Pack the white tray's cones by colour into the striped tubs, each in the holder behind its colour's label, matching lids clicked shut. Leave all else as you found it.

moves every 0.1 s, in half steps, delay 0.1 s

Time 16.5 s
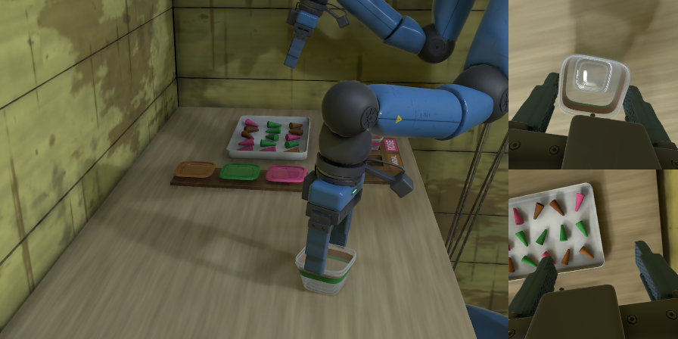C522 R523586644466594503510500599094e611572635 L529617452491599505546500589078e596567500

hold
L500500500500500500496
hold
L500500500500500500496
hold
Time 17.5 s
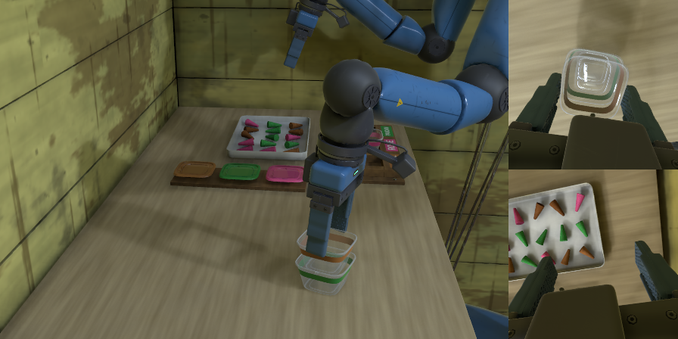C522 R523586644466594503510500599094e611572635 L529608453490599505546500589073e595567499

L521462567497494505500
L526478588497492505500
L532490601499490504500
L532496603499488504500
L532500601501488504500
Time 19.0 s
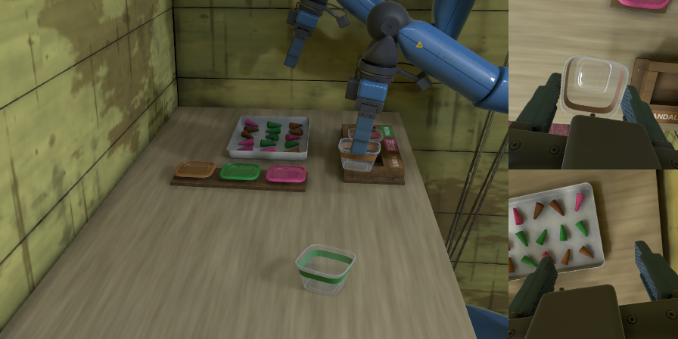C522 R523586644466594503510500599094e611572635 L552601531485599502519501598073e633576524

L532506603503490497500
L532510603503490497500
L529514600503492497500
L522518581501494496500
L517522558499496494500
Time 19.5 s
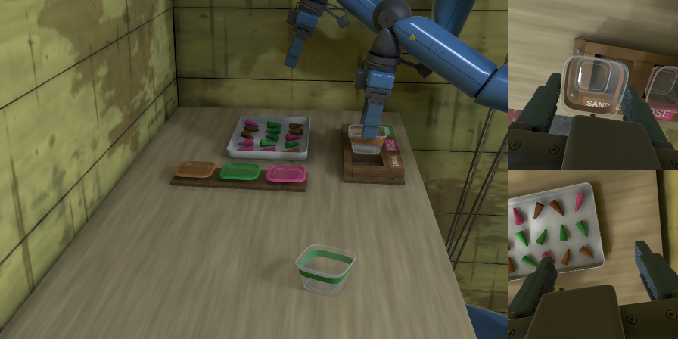C522 R523586644466594503510500599094e611572635 L560603559487599502511500599073e633576521

L508516531
L502506510501500498500
hold
hold
L500526500
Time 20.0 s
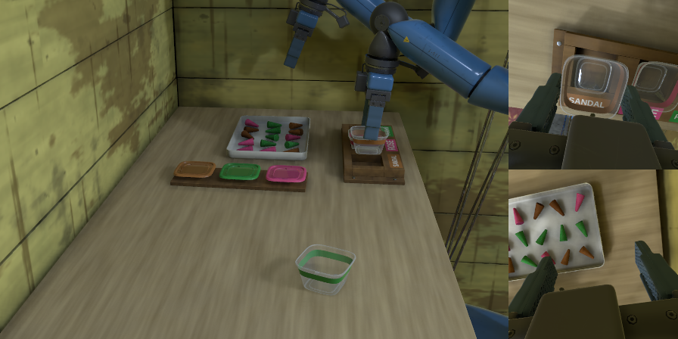C522 R523586644466594503510500599094e611572635 L562606564490599501509500600073e630576522

L500552502
L500548500
L500530500500502500513
L500514500
hold
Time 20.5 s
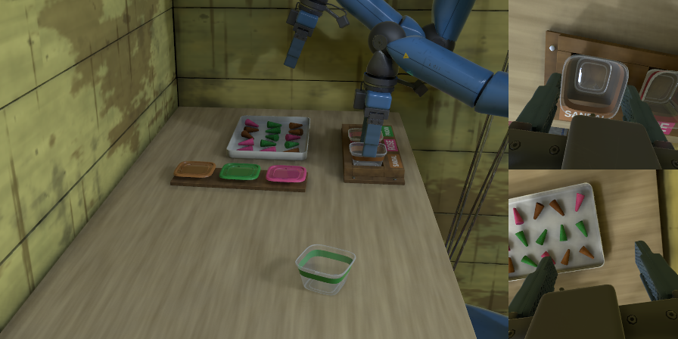C522 R523586644466594503510500599094e611572635 L562616564490599501510500599073e632576520

hold
hold
hold
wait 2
L498472492
L495448481500500500503
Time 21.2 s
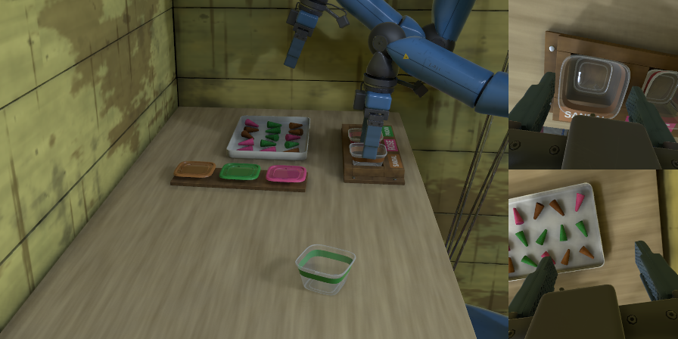C522 R523586644466594503510500599094e611572635 L562615564490599501510500599086e632576520

L485450450500502500500
L476462420500506500500
L471476402500510500500
L469488394500512500500
L469494392499510502500
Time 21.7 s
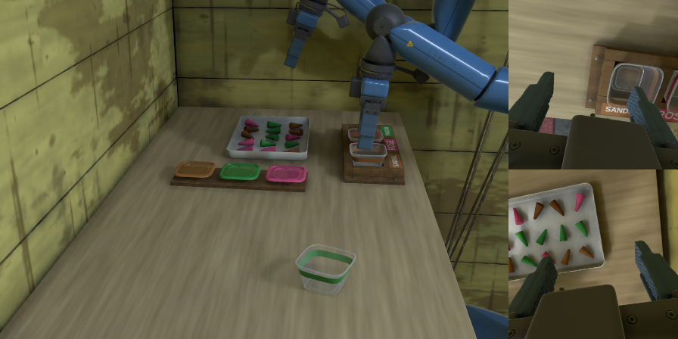C522 R523586644466594503510500599094e611572635 L556604545490599503516499599089e633576522

L467496395499510502500
L467500395497512503500
L467500393497512503500
L469500394496512501500
L469500392496510501500
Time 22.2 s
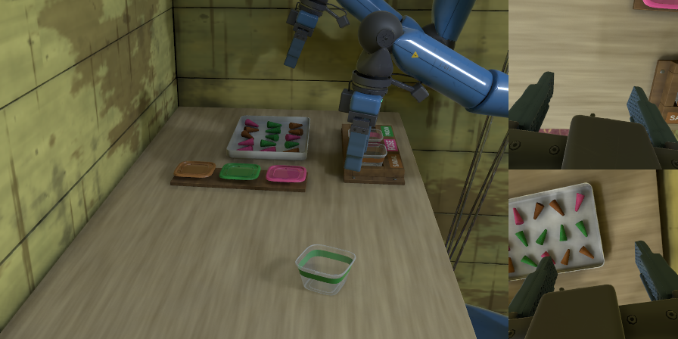C522 R523586644466594503510500599094e611572635 L548604516488599503527500596089e629576525

L467500393498510500500
L467500395498512500500
L467500393498512499500
L467500393498510499500
L467502393498510499500
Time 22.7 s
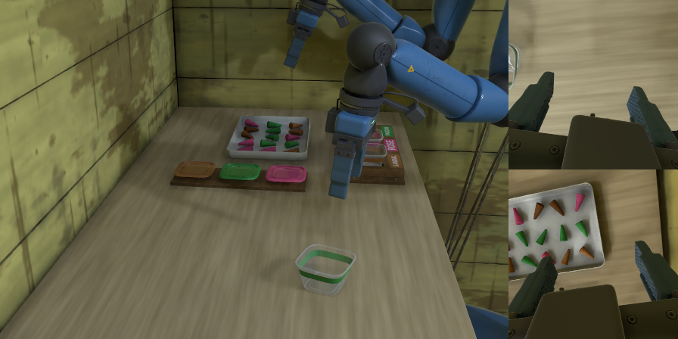C522 R523586644466594503510500599094e611572635 L539604486489599504537500593089e614575519

L467504395500512498500
L467506395500512498500
L468512399500510500500
L475522416
L482526438498502500500
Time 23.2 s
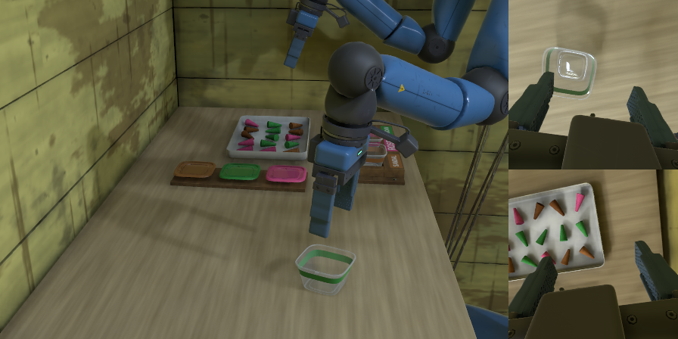C522 R523586644466594503510500599094e611572635 L531606458491599506546499589089e598569504

L490518469
L496506491
hold
hold
hold
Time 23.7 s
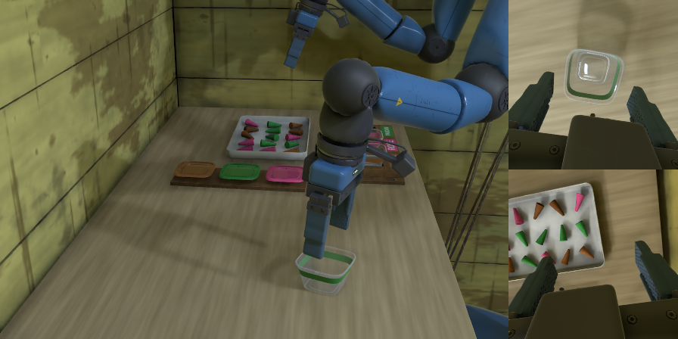C522 R523586644466594503510500599094e611572635 L529609452491599505546500589089e595567499

hold
L500524500
L500546500
L500544500
L500530500
L500516500
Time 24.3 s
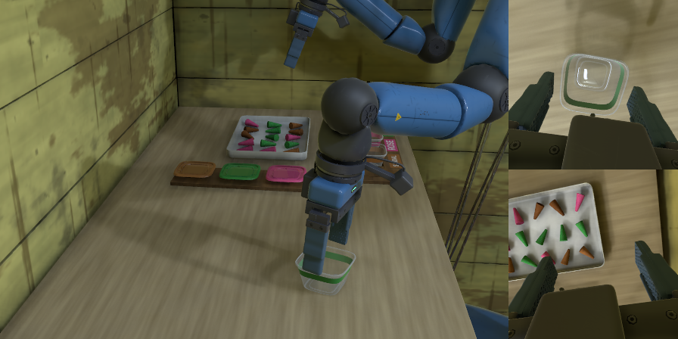C522 R523586644466594503510500599094e611572635 L529617452491599505546500589089e596567500

hold
hold
L500498500500500500496
hold
hold
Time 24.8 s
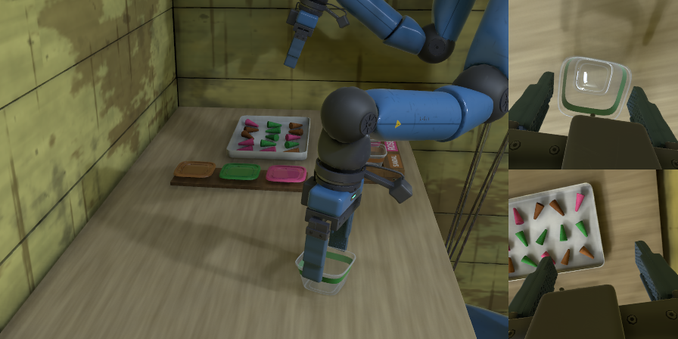C522 R523586644466594503510500599094e611572635 L529619452491599505546500589089e596567500

L502500500500500500496
hold
L500500502500500500496
hold
L500498500500500500496
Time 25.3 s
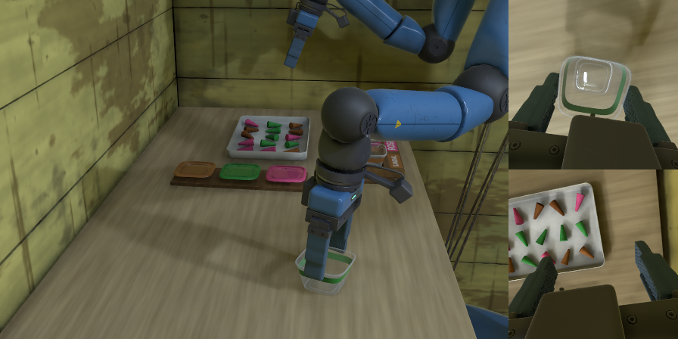C522 R523586644466594503510500599094e611572635 L529619452491599505546500589078e596567500

hold
L500500500500500500496
hold
L500500500500500500496
hold
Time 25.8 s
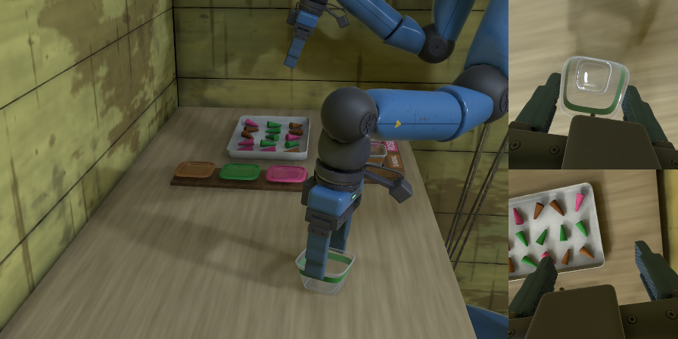C522 R523586644466594503510500599094e611572635 L529619452491599505546500589074e596567500

hold
L501474506500502500500
L505450519
L512448548500506500500
L520460578500510498500
L524474595500516498500
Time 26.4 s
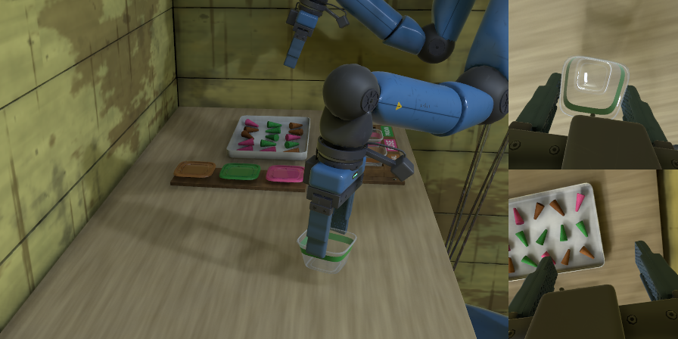C522 R523586644466594503510500599094e611572635 L530611457491599505548500587073e597569502

L525484601500522500500
L525490601499522502500
L525494601497522503500
L525496601499524504500
L525496601499524504500
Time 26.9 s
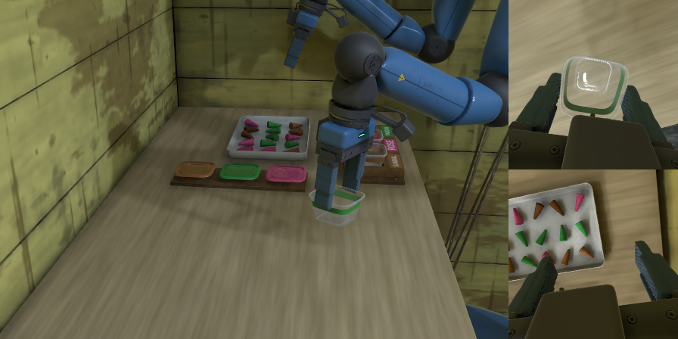C522 R523586644466594503510500599094e611572635 L536606484491599504564503577073e609574516

L526494603499524502500
L526496603500524502500
L524496603502524501500
L523496601502522501500
L525496601502522500500
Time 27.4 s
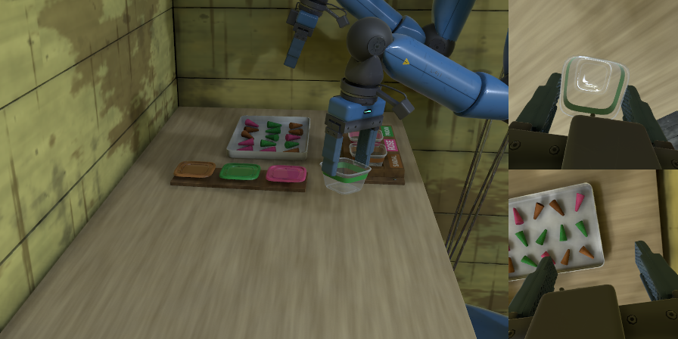C522 R523586644466594503510500599094e611572635 L543605513489599505580506560073e623576524

L526496603502524500500
L524496603502524501500
L524496603502524501500
L524496603504524499500
L524496603504524499500
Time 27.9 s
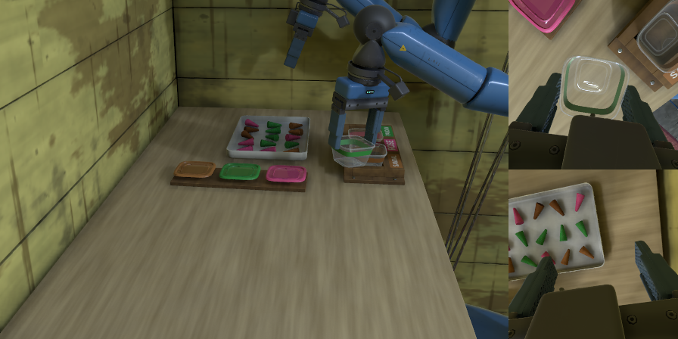C522 R523586644466594503510500599094e611572635 L550603541489599508591507541073e629576524

L524494603504524499500
L524494605504524499500
L524496605504524499500
L524496603502524500500
L524496603501524498500
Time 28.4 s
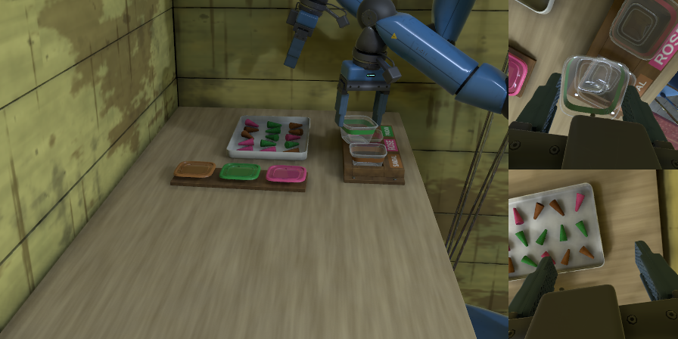C522 R523586644466594503510500599094e611572635 L557602570492599512598506520073e624576526

L524496605503524497500
L524496605501524498500
L524498603501522498500
L523504601500518498500
L522512596497514497500
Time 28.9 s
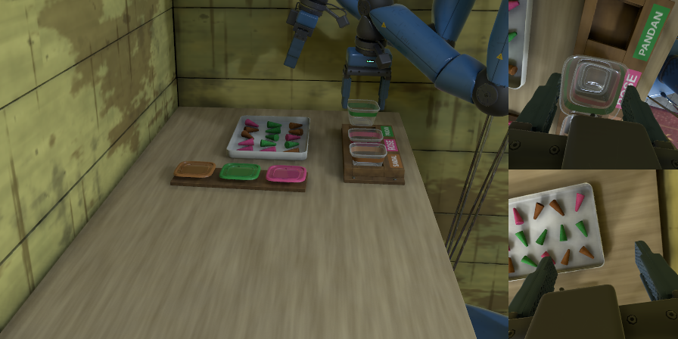C522 R523586644466594503510500599094e611572635 L563601598497599514600504497073e615575536

L516524570497508495500
L509530543497504495500
L502520518
L501506504
hold
